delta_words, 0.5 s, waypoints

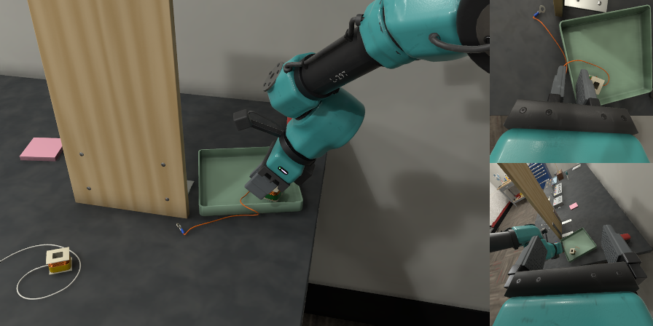R 258 262 824, -96 18 22, 26 18 95, 94. L 26 532 710, -55 81 17, 29 0 96, 21. Camera 607, 0 57 82, 100 0 0

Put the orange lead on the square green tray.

L left 24 down 18 near 30 ccw 7
